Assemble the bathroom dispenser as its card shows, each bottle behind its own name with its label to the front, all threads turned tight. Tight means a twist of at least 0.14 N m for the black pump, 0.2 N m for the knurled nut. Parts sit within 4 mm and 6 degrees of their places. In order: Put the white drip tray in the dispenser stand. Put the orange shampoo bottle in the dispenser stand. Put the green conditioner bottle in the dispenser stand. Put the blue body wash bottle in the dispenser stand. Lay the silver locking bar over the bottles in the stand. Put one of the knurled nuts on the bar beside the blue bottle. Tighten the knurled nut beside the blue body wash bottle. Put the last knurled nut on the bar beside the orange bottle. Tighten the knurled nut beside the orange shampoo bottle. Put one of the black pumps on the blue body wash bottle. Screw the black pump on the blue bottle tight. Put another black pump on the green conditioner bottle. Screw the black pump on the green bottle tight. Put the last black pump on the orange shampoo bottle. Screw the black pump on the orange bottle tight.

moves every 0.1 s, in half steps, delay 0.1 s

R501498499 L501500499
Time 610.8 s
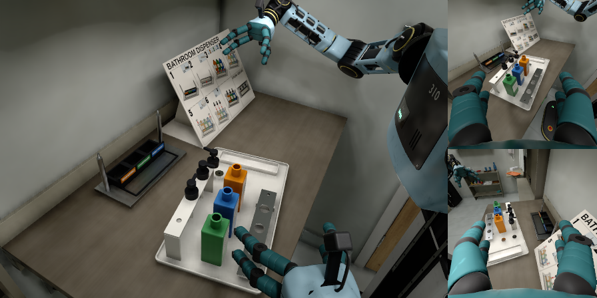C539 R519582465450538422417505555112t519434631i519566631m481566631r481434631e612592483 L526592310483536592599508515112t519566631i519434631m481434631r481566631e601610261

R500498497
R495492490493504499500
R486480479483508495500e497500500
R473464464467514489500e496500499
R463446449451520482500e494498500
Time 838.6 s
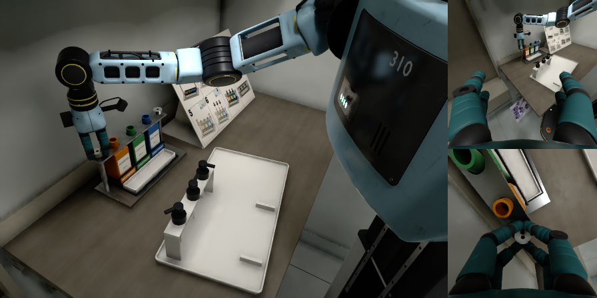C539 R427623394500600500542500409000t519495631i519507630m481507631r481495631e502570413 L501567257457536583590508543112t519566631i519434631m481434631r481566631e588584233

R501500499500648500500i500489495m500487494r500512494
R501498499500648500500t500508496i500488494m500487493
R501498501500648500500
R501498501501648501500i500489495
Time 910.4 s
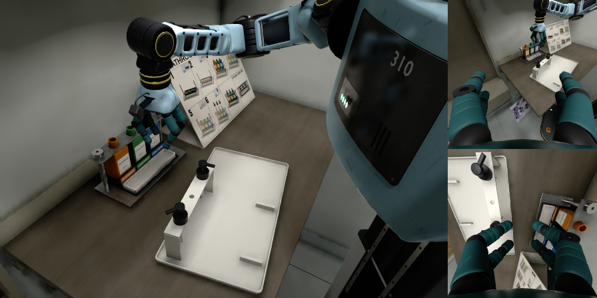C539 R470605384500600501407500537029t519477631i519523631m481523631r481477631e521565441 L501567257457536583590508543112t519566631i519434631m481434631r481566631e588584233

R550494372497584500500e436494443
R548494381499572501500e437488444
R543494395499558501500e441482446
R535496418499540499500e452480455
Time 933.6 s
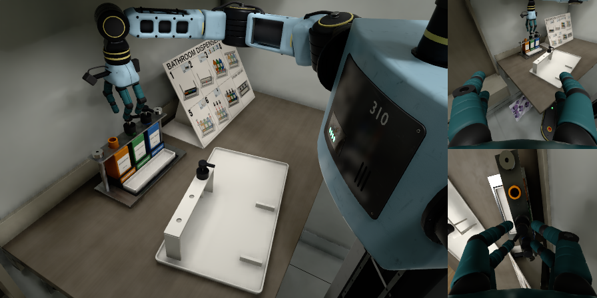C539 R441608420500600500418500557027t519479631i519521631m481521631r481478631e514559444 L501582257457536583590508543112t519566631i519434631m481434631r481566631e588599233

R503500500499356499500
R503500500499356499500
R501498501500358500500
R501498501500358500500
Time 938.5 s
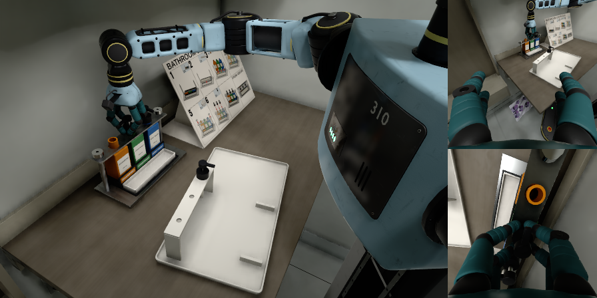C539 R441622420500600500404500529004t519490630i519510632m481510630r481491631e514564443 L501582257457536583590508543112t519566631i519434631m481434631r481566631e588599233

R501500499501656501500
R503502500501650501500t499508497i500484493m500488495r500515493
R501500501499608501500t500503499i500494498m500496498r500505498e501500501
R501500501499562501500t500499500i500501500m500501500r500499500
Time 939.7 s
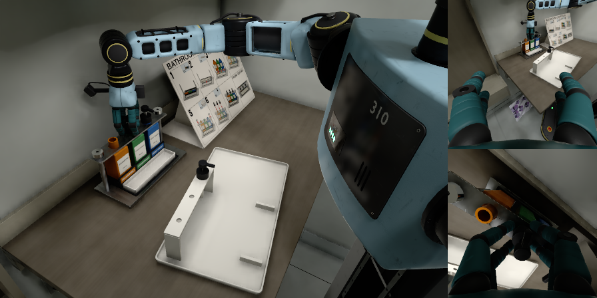C539 R441623420500600500487500599021t519482631i519519631m481518631r481480631e514565443 L501582257457536583590508543112t519566631i519434631m481434631r481566631e588599233

hold
Ri500499500
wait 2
R501486499t500496500i500504500m500503500r500497500
R501470499
R503444500m500503500r500497500
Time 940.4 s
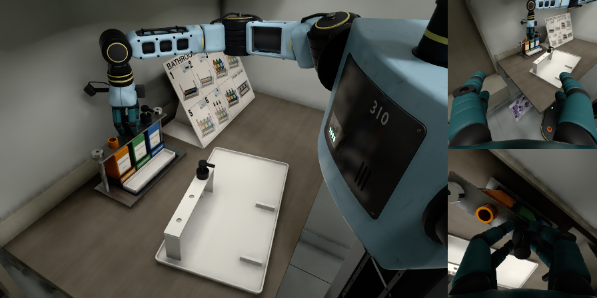C539 R441622420500600500487500599022t519481631i519519631m481519631r481481631e514565443 L501582257457536583590508543112t519566631i519434631m481434631r481566631e588599233

R503426500500496500500
R503432500501482499500
R501448499500462500500
R501472499500424500500
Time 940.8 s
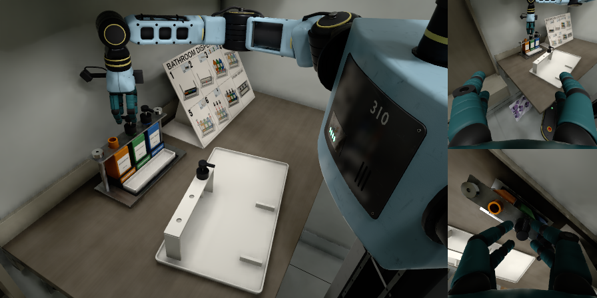C539 R441611420500600500482500598027t519479631i519522631m481521631r481479631e514562444 L501582257457536583590508543112t519566631i519434631m481434631r481566631e588599233

R503486500500388500500
R503494500501362499500
R503498500501352499500e496492499
R503500500499348499500
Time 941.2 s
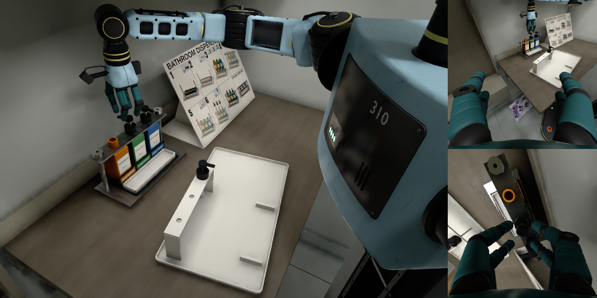C539 R441609420500600500428500570027t519479631i519522631m481521631r481479631e513561444 L501582257457536583590508543112t519566631i519434631m481434631r481566631e588599233

R501498501499348499500
R501498501499346499500
R503498500500346500500
R503500500500346500500
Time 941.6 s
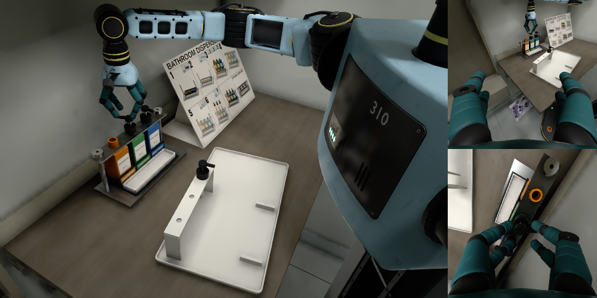C539 R441609420500600500400500491027t519479631i519522631m481521631r481479631e513560444 L501582257457536583590508543112t519566631i519434631m481434631r481566631e588599233

R503500500500346500500e497492500
R503500500500346500500
R501498499500346500500
R503498500500348500500
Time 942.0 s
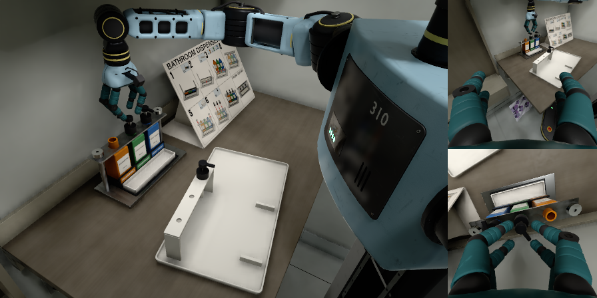C539 R441609420500600500443500418027t519479631i519522631m481521631r481479631e513559444 L501582257457536583590508543112t519566631i519434631m481434631r481566631e588600233

R503498500500348500500
R501498501500348500500
R501500501500346500500e496492499
R503500500501346499500
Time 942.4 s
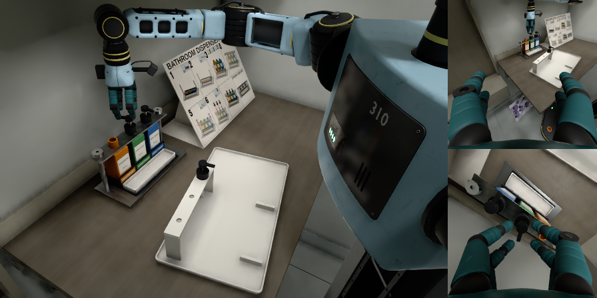C539 R441609420500600500525500403027t519479631i519522631m481521631r481479631e513559444 L501582257457536583590508543112t519566631i519434631m481434631r481566631e588600233

R503498500500346500500
R503498500500346500500
R503498500500354500500
R503498500500394500500
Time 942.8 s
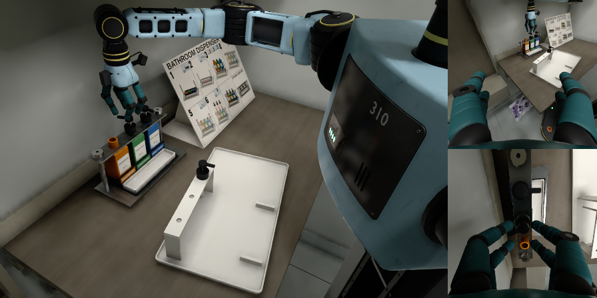C539 R441609420500600500590500457027t519479631i519522631m481521631r481479631e513558444 L501582257457536583590508543112t519566631i519434631m481434631r481566631e588600233

hold
hold
hold
hold
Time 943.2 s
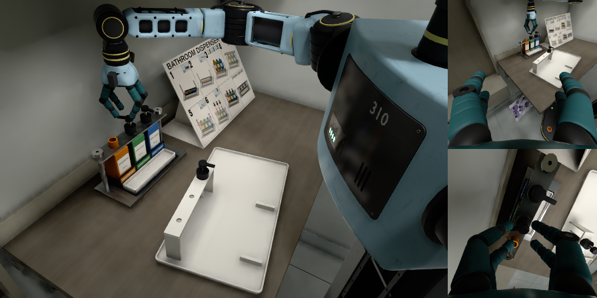C539 R441609420500600500600500491027t519479631i519522631m481521631r481479631e513558444 L501582257457536583590508543112t519566631i519434631m481434631r481566631e588600233

hold
R503518500500498500500
R504536501500496500500
R504556501
R504564501t500501500i500499500m500499500r500502500
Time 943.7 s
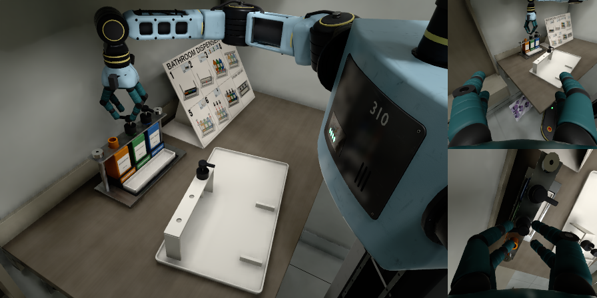C539 R441611420500600500600500492027t519479631i519522631m481521631r481479631e513559444 L501582257457536583590508543112t519566631i519434631m481434631r481566631e588600233

R503558500t500505498i500493498m500493498r500507498
R503546500t500505500i500495500m500495500r500505500
Rt500505500i500495500m500495500r500505500
R503512500t500503501i500497501m500497501r500504501
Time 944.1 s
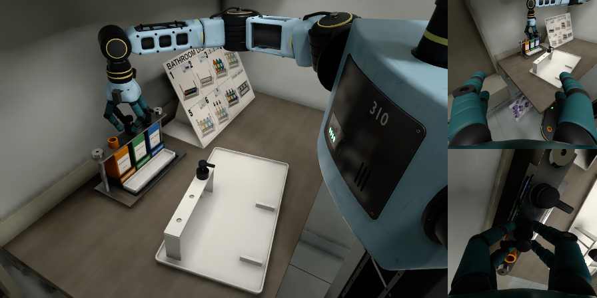C539 R441621420501600500600499493019t519482630i519518630m481517630r481483630e514562444 L501582257457536583590508543112t519566631i519434631m481434631r481566631e588599233

Rt500505500i500496500m500496500r500504500
Rt500505500i500495500m500495500r500505500
R503500500t500505500i500499500m500495500r500505500
Rt500503498i500495498m500496498r500505498
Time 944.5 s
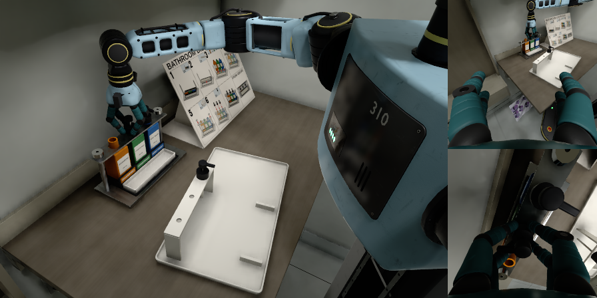C539 R441622420500600500600500493012t519487631i519515631m481514631r481487631e514562444 L501582257457536583590508543112t519566631i519434631m481434631r481566631e588599233

Rt500507497i500487495m500488495r500511495
Rt500511494i500480491m500481491r500518491
Rt500511495i500480491m500481491r500518491
R503498500500506500500i500482491m500483492
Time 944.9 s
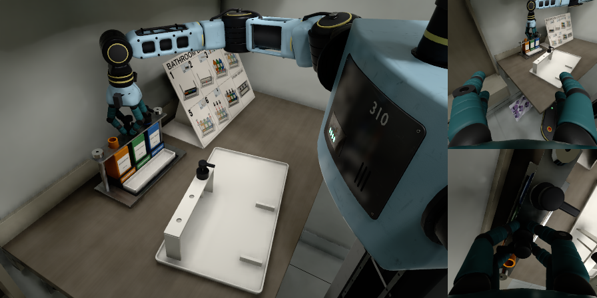C539 R441623420500600500600500493007t519489630i519512631m481511630r481490630e514562444 L501582257457536583590508543112t519566631i519434631m481434631r481566631e588600233

R503498500501544501500e501494501
R503500500501588501500m500485493
R501500499501624501500i500483492r500516492
R500500500499638501500
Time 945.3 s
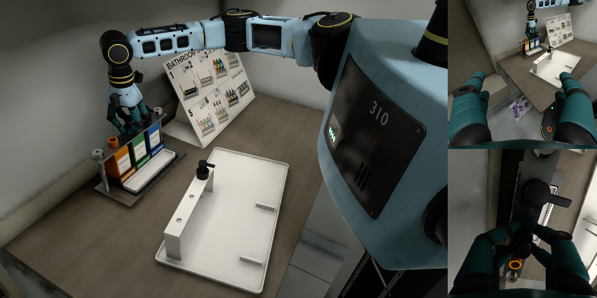C539 R441623420500600501594500465006t519489630i519512630m481510630r481490630e514562444 L501582257457536583590508543112t519566631i519434631m481434631r481566631e588599233

R500500500499644501500
R501500501500644500500
R503500500500646500500e499500499
R503500500500644500500
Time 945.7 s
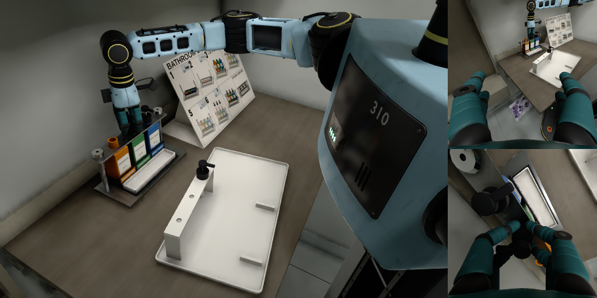C539 R441623420500600500540500408006t519489630i519512630m481510630r481490630e514563444 L501582257457536583590508543112t519566631i519434631m481434631r481566631e588599233

R503500500500646500500
R503500500500644500500
R501500501500646500500
R501500501501644501500
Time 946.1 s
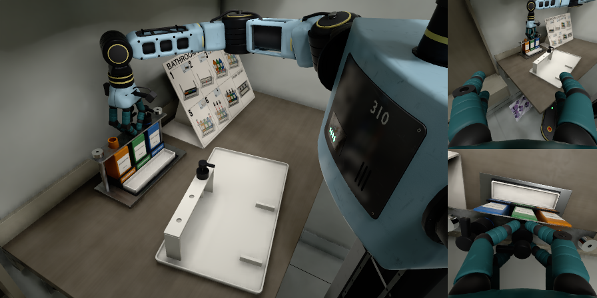C539 R441623420500600500460500408006t519489630i519512630m481510630r481490630e514563443 L501582257457536583590508543112t519566631i519434631m481434631r481566631e588599233

R503500500501646501500e500502500
R501500499501644501500
R501500499500646500500
R501500499499640501500
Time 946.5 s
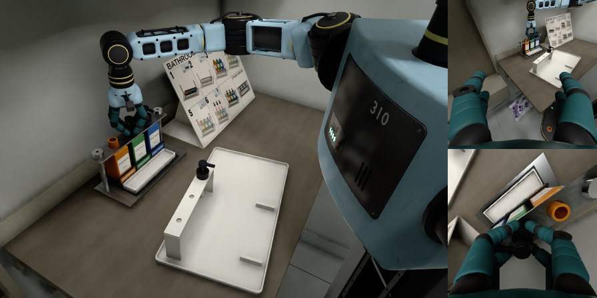C539 R441623420500600500406500467006t519489630i519512630m481510630r481490630e514564443 L501582257457536583590508543112t519566631i519434631m481434631r481566631e588599233

R503500500499612501500
R503500500500578500500
R501500501500554500500
R501500501500544500500
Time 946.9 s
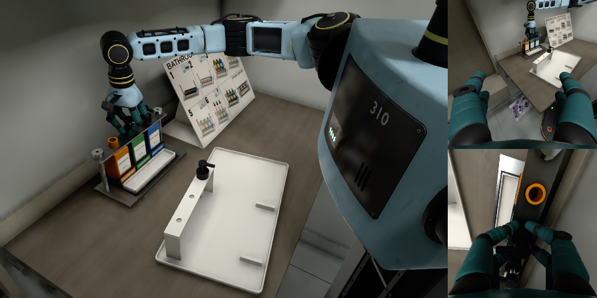C539 R441623420500600500403500526007t519489630i519512630m481510630r481491630e514565443 L501582257457536583590508543112t519566631i519434631m481434631r481566631e588599233

R501500501501540501500i501483492m501485493r501514494
R503500500501538501500e499494501
R503500500500538500500
R501500501500536500500m500485492r500514493
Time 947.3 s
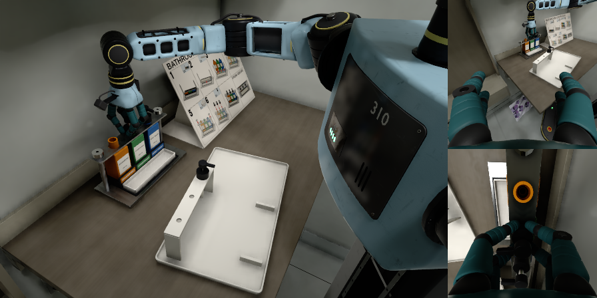C539 R441623420500600500412500547007t519489630i519512630m481509630r481492629e514565443 L501582257457536583590508543112t519566631i519434631m481434631r481566631e588599233

R501498501500526500500
R500498500500516500500
hold
hold
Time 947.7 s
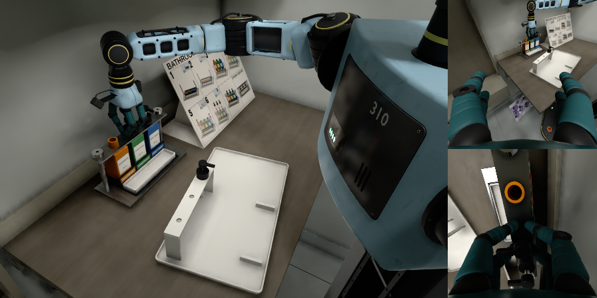C539 R441623420500600500419500558006t520489630i519511630m481508629r481493629e514565443 L501582257457536583590508543112t519566631i519434631m481434631r481566631e588600233

R503498500
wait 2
Rt499509496i500486493m500489494r500511494
Rt499501498i500496497m500498498r500501498
Rt499493500i500506500m500509501r500490501
Rt499490501i500510501m500512502r500486502
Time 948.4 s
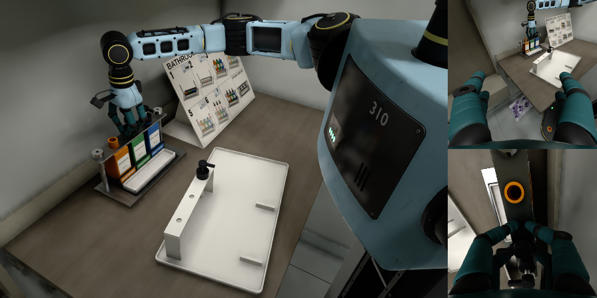C539 R441623420500600500419500559008t519487630i519512630m481510629r481491629e514565443 L501582257457536583590508543112t519566631i519434631m481434631r481566631e588600233

Rt499491502i500511502m500513502r500486502
Ri500509501r500489501
Rt500499500i500503500m500504500r500496500
Rm500501500r500500501
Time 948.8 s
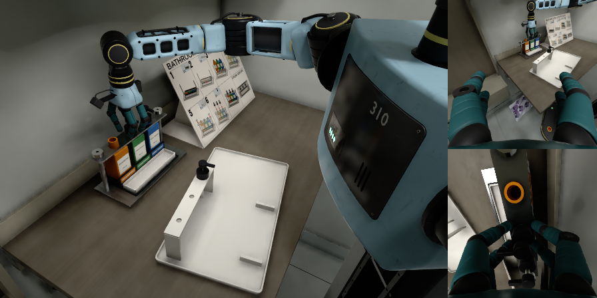C539 R441623420500600500419500559028t518478631i519522631m481522631r481477631e514565443 L501582257457536583590508543112t519566631i519434631m481434631r481566631e588600233

Ri500499500m500499500r500502500
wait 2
R503498500500488500500
R503492500500480500500
R503476500500480500500
R500458500
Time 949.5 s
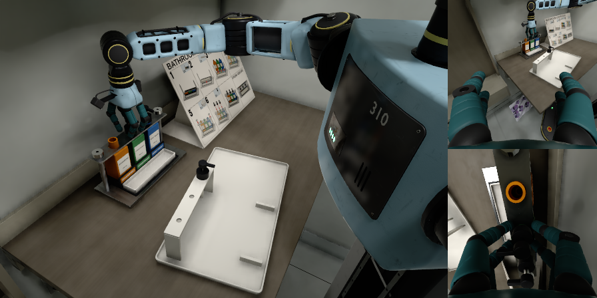C539 R441623420500600500417500555027t519479631i519522631m481522631r481478631e514564443 L501582257457536583590508543112t519566631i519434631m481434631r481566631e588600233

R501438499
R501430499
R503444500
R503468500
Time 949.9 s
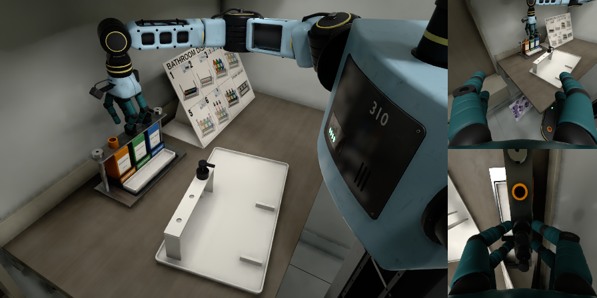C539 R441615420500600500414500551027t519479631i519522631m481522631r481478631e514562444 L501582257457536583590508543112t519566631i519434631m481434631r481566631e588600233

hold
hold
hold
R514492497500494500500t500498500i500501500m500501500r500499500
